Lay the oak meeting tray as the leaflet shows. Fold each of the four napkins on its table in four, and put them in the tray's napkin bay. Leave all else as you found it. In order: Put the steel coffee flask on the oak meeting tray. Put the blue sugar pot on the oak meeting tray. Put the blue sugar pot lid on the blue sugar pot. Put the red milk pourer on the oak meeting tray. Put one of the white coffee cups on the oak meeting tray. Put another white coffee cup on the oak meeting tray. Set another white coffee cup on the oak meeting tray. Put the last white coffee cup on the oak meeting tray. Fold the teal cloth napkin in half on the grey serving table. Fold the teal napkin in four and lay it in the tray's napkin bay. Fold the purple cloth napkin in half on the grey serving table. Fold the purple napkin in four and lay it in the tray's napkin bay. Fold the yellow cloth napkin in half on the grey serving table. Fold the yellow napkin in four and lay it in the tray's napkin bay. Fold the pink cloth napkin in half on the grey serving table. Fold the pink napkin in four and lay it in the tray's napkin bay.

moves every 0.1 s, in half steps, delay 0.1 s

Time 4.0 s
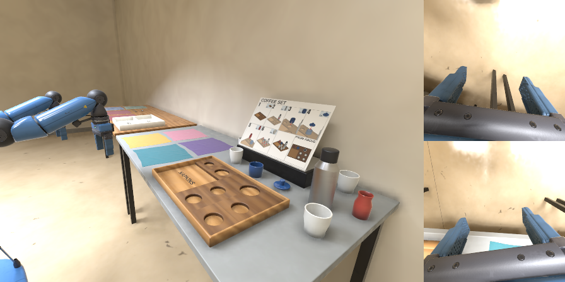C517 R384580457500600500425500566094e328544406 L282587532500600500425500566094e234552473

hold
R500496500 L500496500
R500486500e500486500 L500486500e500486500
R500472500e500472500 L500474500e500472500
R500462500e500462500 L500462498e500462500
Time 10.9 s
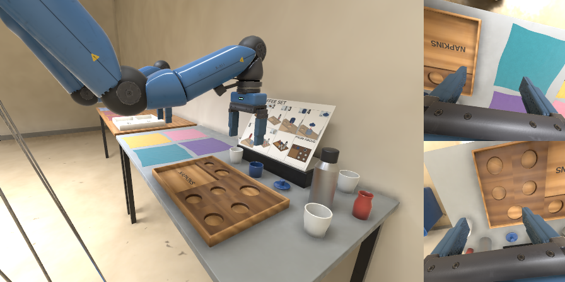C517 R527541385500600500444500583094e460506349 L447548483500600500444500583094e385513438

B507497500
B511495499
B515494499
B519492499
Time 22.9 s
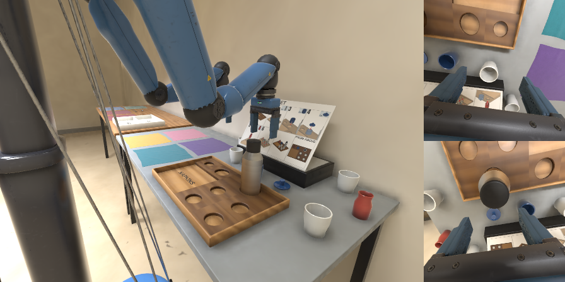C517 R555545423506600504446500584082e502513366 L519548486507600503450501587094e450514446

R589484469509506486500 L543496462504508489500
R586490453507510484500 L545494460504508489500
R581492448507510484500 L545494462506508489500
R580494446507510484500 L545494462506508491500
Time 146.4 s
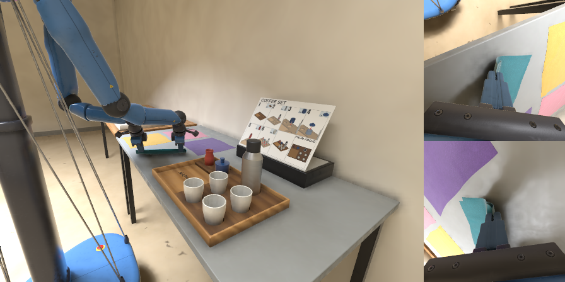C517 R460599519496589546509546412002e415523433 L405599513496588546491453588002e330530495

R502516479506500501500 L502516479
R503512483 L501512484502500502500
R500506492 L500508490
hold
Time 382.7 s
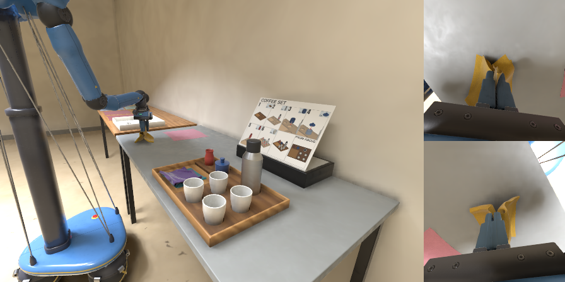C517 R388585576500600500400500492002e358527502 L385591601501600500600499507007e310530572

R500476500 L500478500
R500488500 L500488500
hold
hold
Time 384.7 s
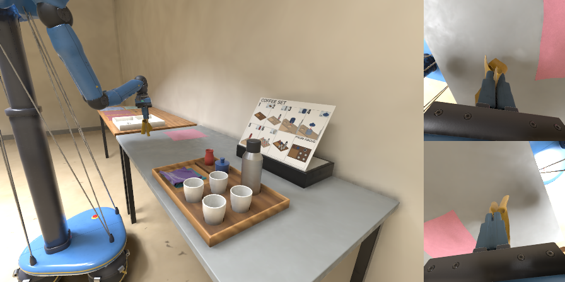C517 R396563571506600501403506475002e360527502 L390569596506600502597493524007e312529571

R552486475502470489500 L527484465502472489500
R548486477504472491500 L526484468504472491500
R541486481505476493500 L523486473505476493500
R534488485503480493500 L519490475503480493500
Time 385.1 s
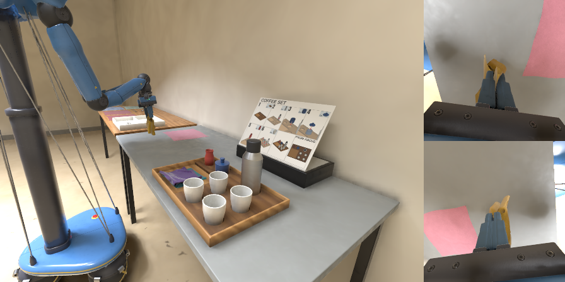C517 R408560566512599506412513455002e362528498 L395565589513599507589486544007e313529569

R526492488501486494500 L514492481501486494500
R517496492501490496500 L508494488501490496500
R507498496 L503498495
hold
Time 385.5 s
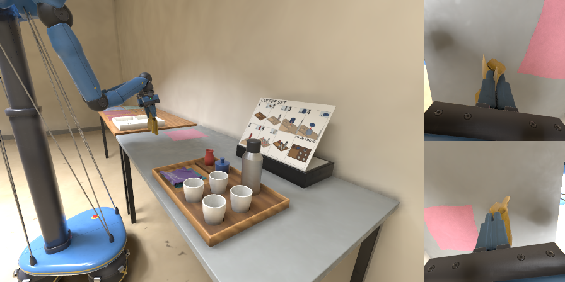C517 R413558564515599509417517447002e362528496 L398564585516598509583482553007e313529567

hold
hold
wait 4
B500498500
B499494500
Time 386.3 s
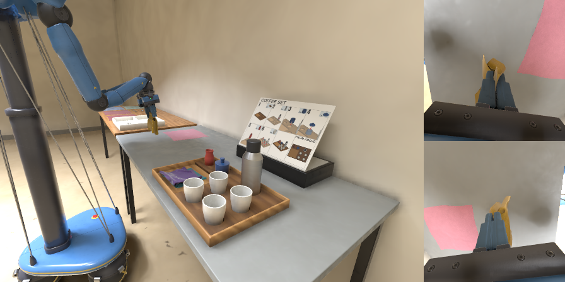C517 R413558564515599509417517447002e362528496 L398564585515598509583482552007e314529567

B499488500
L501498496 B498481499
B497475499
B497469499
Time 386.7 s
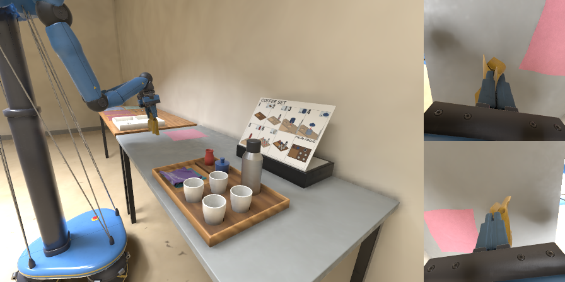C517 R415558559515599508417517447002e365528492 L401564580516598509583482552007e316529563

B497464500
B496460500
B495456499
B495452499
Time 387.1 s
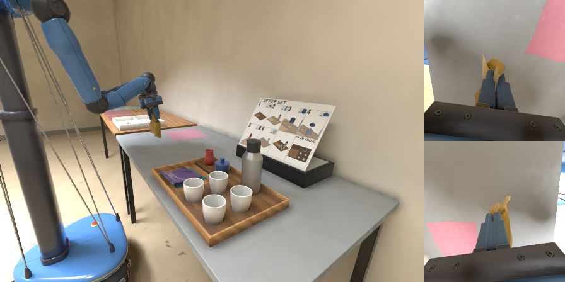C517 R423558543515599508417517447002e372528478 L409564564515598509583482552007e323529549

B495449499
B494446499
B494444499
B494443499
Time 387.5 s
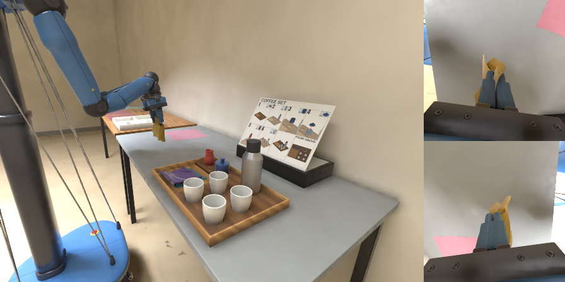C517 R434558522515599508417517447002e382528458 L420564543516598509584482552007e333529529

B494443498
B494443498
B494444499
B494445500
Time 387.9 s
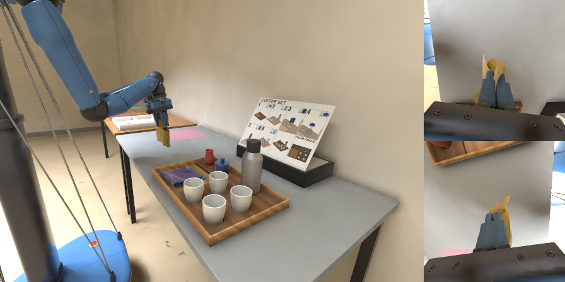C517 R447558495515599508416517448002e396528429 L433564517516598509584482552007e348529500

B495448499
B495451499
B495454499
B495458499
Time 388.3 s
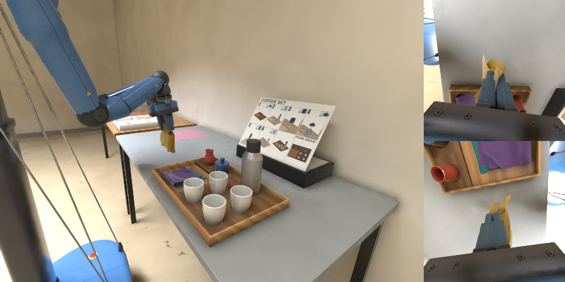C517 R456558477515599509416517448002e404528413 L442564499515598509584482551007e356529485

B496463499
B497468499
B498473500
B498479500
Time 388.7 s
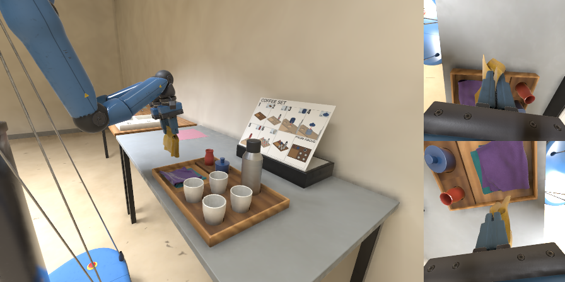C517 R463558462515599509416517448002e411528398 L449564484516598509584482551007e364529469

B498485500
B499491499
hold
hold
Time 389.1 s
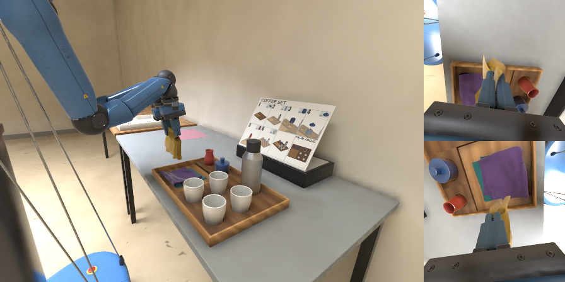C517 R466558457515599509416517448002e415528391 L452564479515598509584482551007e367529463

hold
hold
hold
hold
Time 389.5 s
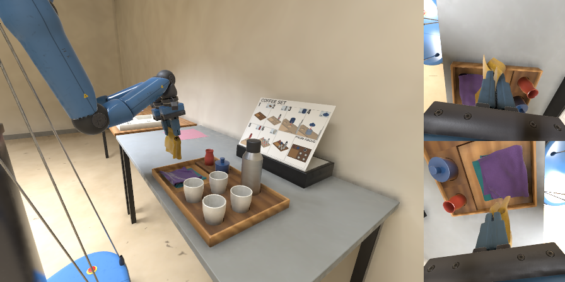C517 R466558458515599508416517448002e415528391 L452564479516598509584482551007e367529463

hold
hold
hold
hold
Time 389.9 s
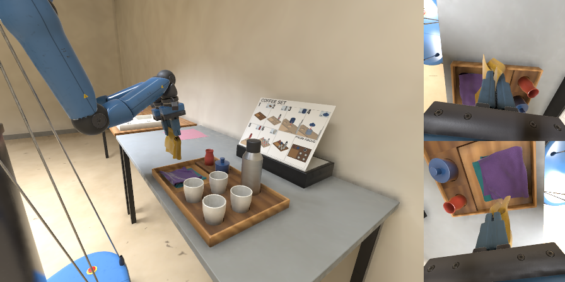C517 R466558457515599508416517448002e415528391 L452564479516598509584482551007e367529463

R507500496 L507500496
R517500492 L517500492
R530502487 L530502485
R539504481502498498500 L539502481502498498500
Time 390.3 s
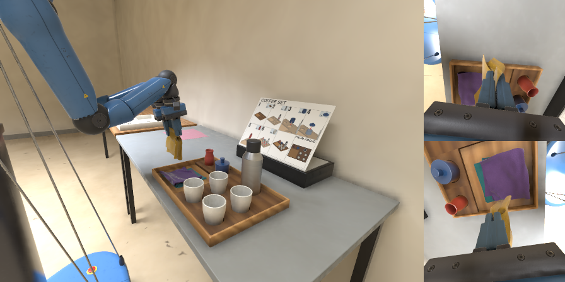C517 R470559456515599508416517448002e416528391 L455564477515598509584482551007e370528463

R548504477 L548504477
R554504476 L554504476
R558504475502500498500 L556504474502500498500
R558506475501498496500 L556504474501498496500
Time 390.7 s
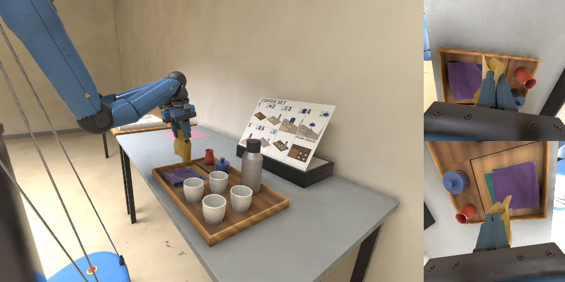C517 R480560452516598509417518448002e419528390 L465565473516598510583481552007e377526462

R557508478501498496500 L554506476
R553508478 L551508479502498498500
R546512486502500498500 L546512484502500498500
R539516492501500496500 L539516492501500496500
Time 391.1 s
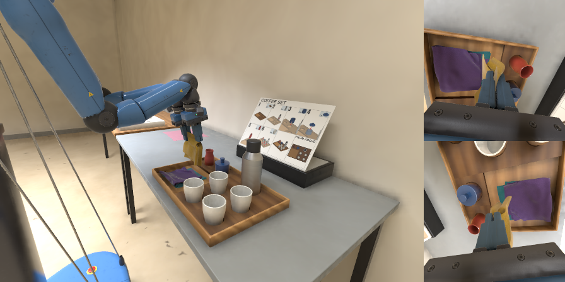C517 R492562447517598510418520447002e423526390 L477567468518598511582479552007e386521460

R534520497503500495500 L534518497501500496500
R531520500 L531520500501500496500
R524518499502500498500 L524518499502500498500
R518512500 L518512498502500498500
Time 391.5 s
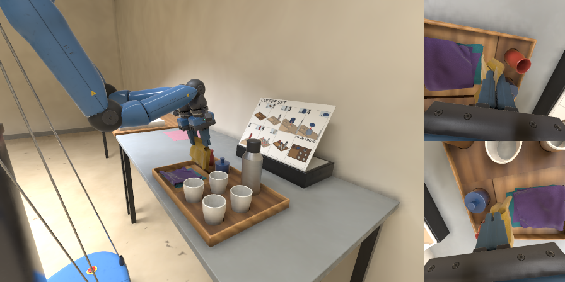C517 R500567446520597512418523447002e427525390 L485572467520597513582476552007e393516459

R510506500
L502500500
hold
hold
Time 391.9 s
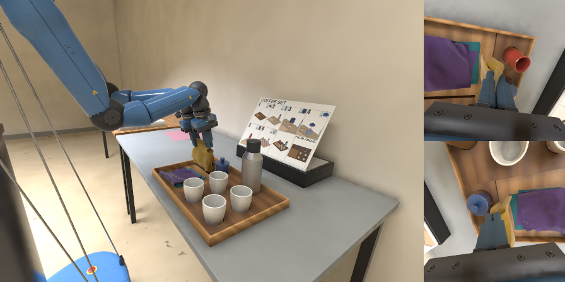C517 R501567446520597512418523447002e428525391 L487573467521597513582475552007e394516459

hold
hold
R498500500 L500500502
R498500502 L498500502
hold
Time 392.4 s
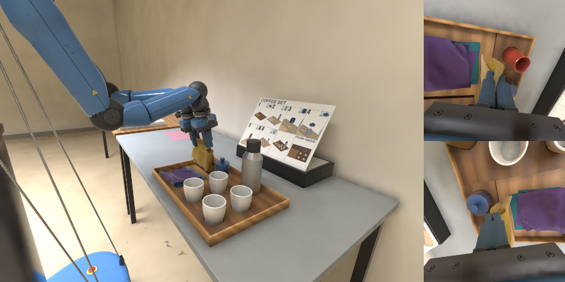C517 R501567446520597512418523447002e427525391 L487573467521597513582475552007e394516459

hold
hold
hold
hold
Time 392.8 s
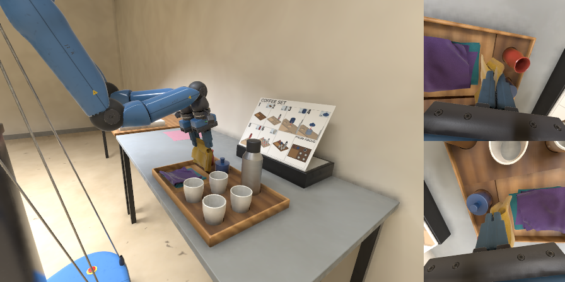C517 R501567446520597512418523447002e428525391 L486573467521597513582475552007e394516459

hold
hold
R498508498 L500508500
R495520497 L498520498
R493530495502500498500 L493528495
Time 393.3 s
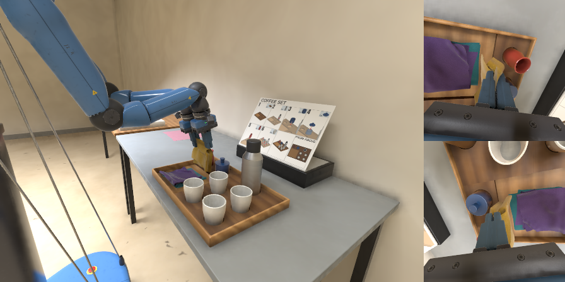C517 R501570446520597512418523447002e427525390 L486575467521597513582475552007e394516459

R486532491 L486532491502500498500
R472526482503500495500 L474526483503500495500
R462520475505500493500 L464518477505500493500
R457520472504498491500 L460514478506500491500
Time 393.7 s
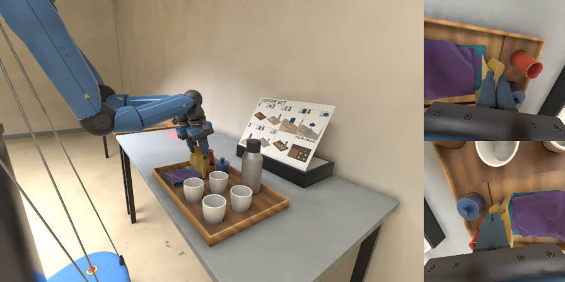C517 R495576443523596514419527448002e419529385 L481581464524596515581472552007e387520458

R457522472504498491500 L462516477506500491500
R460524476506500491500 L467520478504500491500
R464528477506500491500 L469524480504500491500
R466532477506500491500 L472526482506500491500
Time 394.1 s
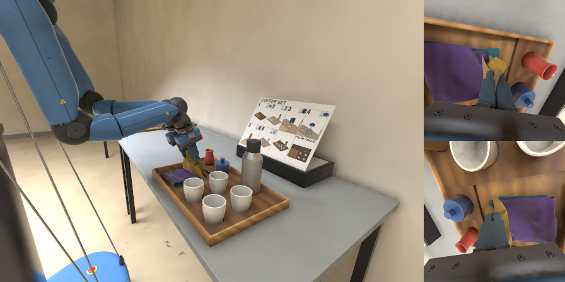C517 R486581437530594518422535449002e407532375 L474585459531593519579464550007e376526456

R466534477508500490500 L473526481508500490500
R464532477508500490500 L472526484506500491500
R467530478506500491500 L474522483506500491500
R472526482504500491500 L477520487505500493500
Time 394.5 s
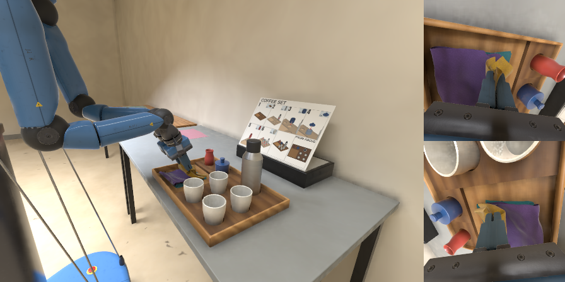C517 R480588433536591523424543451002e399533368 L468590456537590523576457549007e369528455

R476524485505500493500 L481518488503500493500
R479522486503500495500 L484516491503500493500
R481520488503500495500 L486516491503500495500
R483518487503500495500 L486514493503500497500
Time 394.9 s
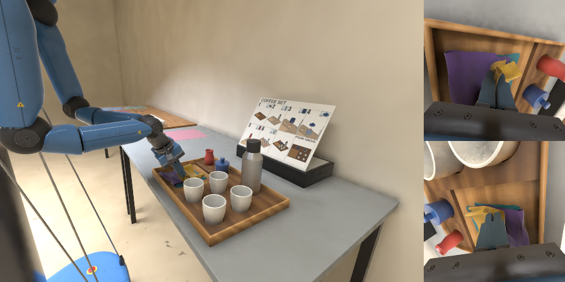C517 R474593429540588525426548452002e392532362 L464594453541587525574452547007e363530455

R485514489 L488510492503500497500
R492508493 L493506495502500498500
hold
hold
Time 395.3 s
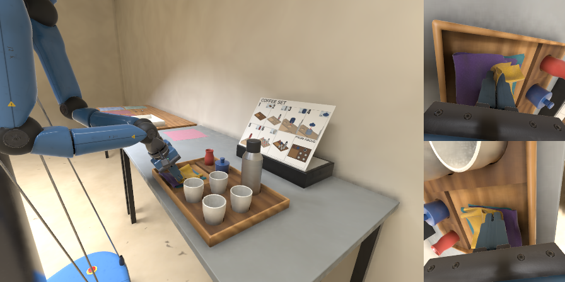C517 R472595428542587526427549453002e389532359 L462596452543586527573449546007e361531454

hold
R500500500
hold
hold
hold
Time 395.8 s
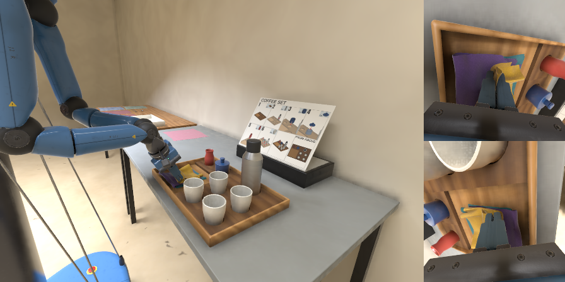C517 R472596428542587526427549453002e389532359 L463596452543586527573449546007e361531454

hold
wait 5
L500500500500500500517
hold
hold
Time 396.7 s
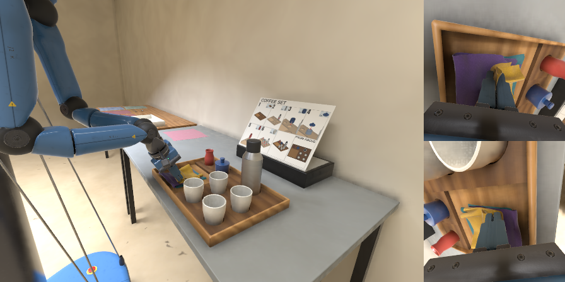C517 R472595428542587526427549453002e389532359 L463597452543586527573450546007e361530454

hold
L498498500
L496494499
L493488497
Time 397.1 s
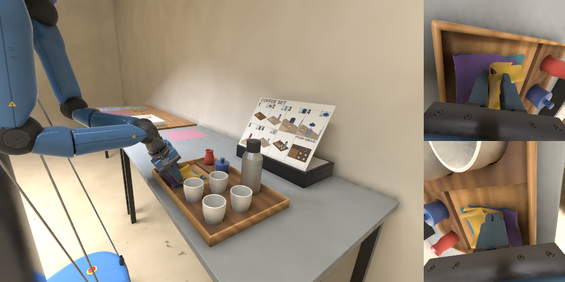C517 R472596428542587526427549453002e389532359 L462596452543586527573449546024e360531454

L492482493
L492480493500500500503
L493484495
L493488495
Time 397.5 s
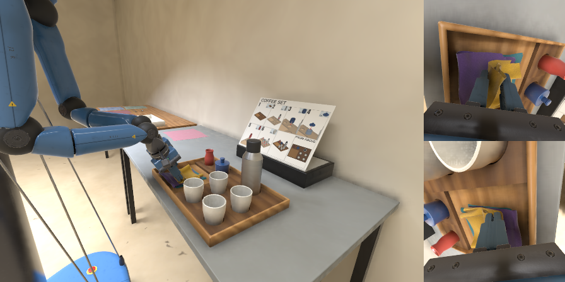C517 R472596428542587526427549453002e389532359 L461593451543586527573449547024e359531455

hold
hold
hold
hold
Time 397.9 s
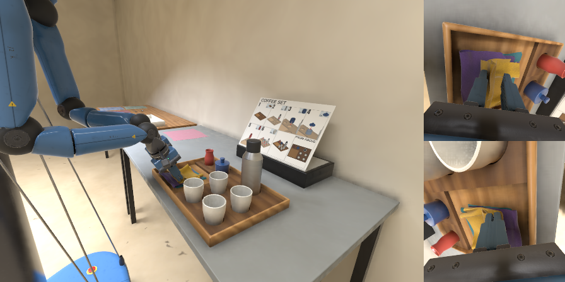C517 R472596428542587526427549453002e389532359 L460592450543586527573450546027e358531455

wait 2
L502504502500500500494
L505510503500500500491
L505516503
L502516502
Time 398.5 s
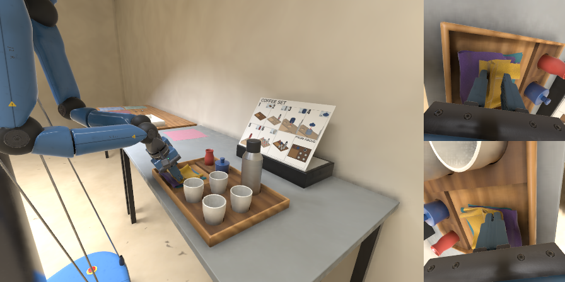C517 R472596428542587526427549453002e389532359 L461593451543586527573450546027e359531455

hold
hold
L500500500500500500482
L500500500
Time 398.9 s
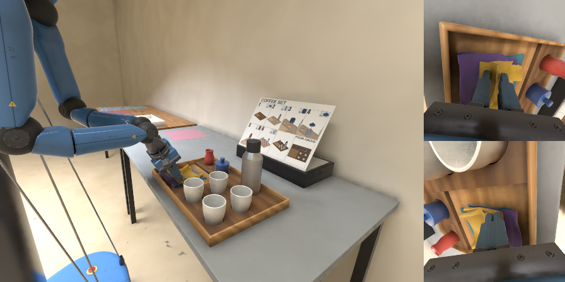C517 R472596428542587526427549453002e389532359 L461595451543586527573450546004e359531455

hold
hold
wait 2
R502492502 L500494500498500500500
R505484503498500502500 L502486502497500503500
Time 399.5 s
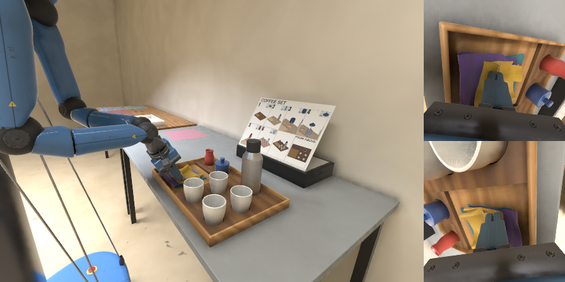C517 R472596428542587526427549453002e389532359 L461595451543586527573450546002e359531455

R509478506495500505500 L505478503497500507500
R512472510495500507500 L507472505496500509500
R514468509496500509500 L509470506496500509500
R517466511494500509500 L512468508495500507500
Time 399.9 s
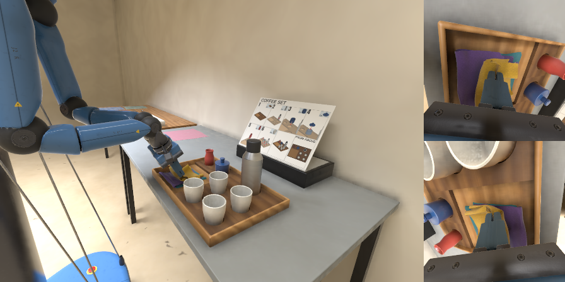C517 R474590429538589524425545451002e393533363 L462589452538589524575455548002e362530455

R519470512493500508500 L514470509495500507500
R521472514495500507500 L517474513495500507500
R524476515495500507500 L519478514495500507500
R527476519495500507500 L521478514495500507500
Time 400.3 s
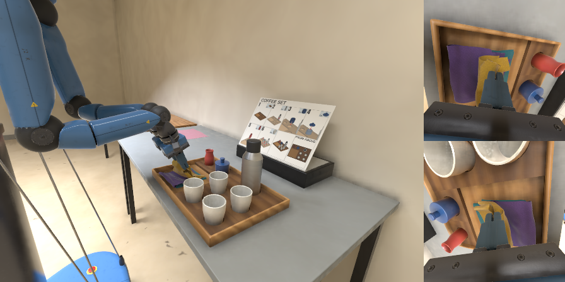C517 R478584432533592520423539450002e398533367 L465584454534592521577460549002e366529455

R528478518495500507500 L524478515495500507500
R526480517497500505500 L526478517495500507500
R526480517497500505500 L526478517497500507500
R524480515495500505500 L524480515497500507500
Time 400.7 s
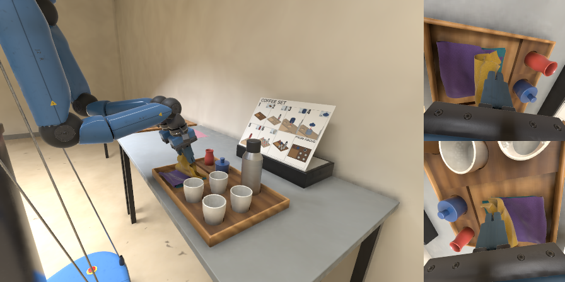C517 R485579436528594517421533449002e408532376 L471579458528594517580467551002e376526456

R519482512497500505500 L519484512497500505500
R514488509499500504500 L514488507497500503500
L507494505
hold
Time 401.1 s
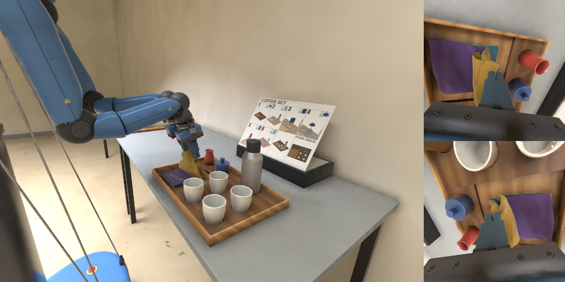C517 R489576438525596515420529448002e413531379 L475576460526595516581470551002e380524456

R498498500
L498498498
hold
hold
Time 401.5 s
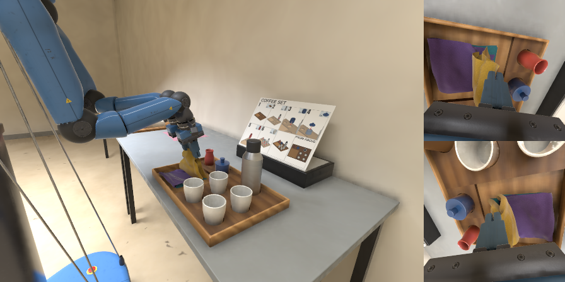C517 R489576439524596515420529448002e413531380 L475575460526595515581470551002e380524456

hold
R493502495500500498500 L493502495502500500500
R485504489501500496500 L484504491502500498500
R476506483503500495500 L474506485503500495500
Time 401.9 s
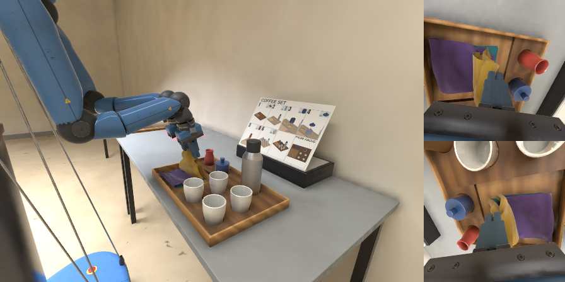C517 R488576438525595515420530448002e412531379 L474576459526595516580470551002e380524456

R469508480505500495500 L469508480505500493500
R467510478505500493500 L467510478505500493500
R467512478505500493500 L467512478505500493500
R469516480505500493500 L469518480505500493500
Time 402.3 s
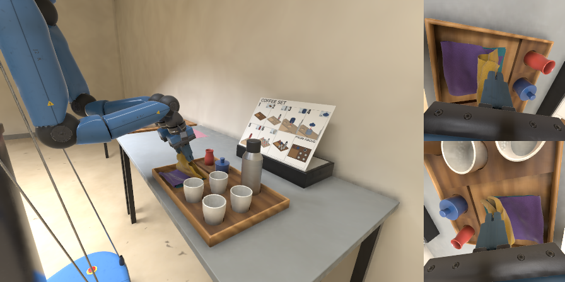C517 R480578433530593519422536449002e402533371 L466578455531593520578463550002e369528455

R472520482505500493500 L472522482505500493500
R472524482505500493500 L474524483505500493500
R474526483505500493500 L474526483505500493500
R476526485506500491500 L474528485505500493500
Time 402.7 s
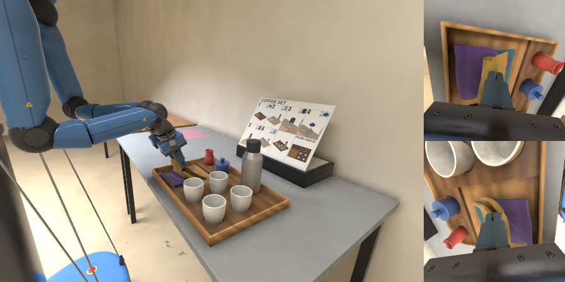C517 R475583429535591522423541451002e395533365 L461583451536591523576458549002e363530455

R477526487504498491500 L476528485505500493500
R481524488503498493500 L481524488503498493500
R488522490503496495500 L486522491503498495500
R491520494503496497500 L488520492501496496500
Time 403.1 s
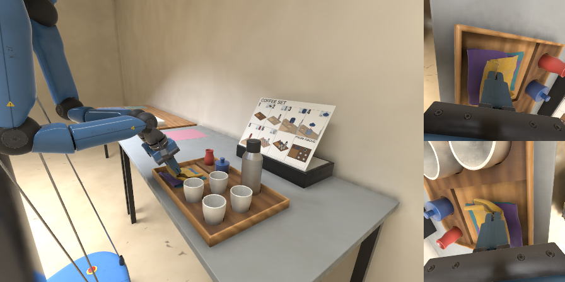C517 R470588427540588525427547451002e389532359 L456589448540588526574452548002e356531455

R493520495503496497500 L488520492501494496500
R493520495502496498500 L491518494502496498500
R493516495502496498500 L492514493502496498500
R495508497 L495508495
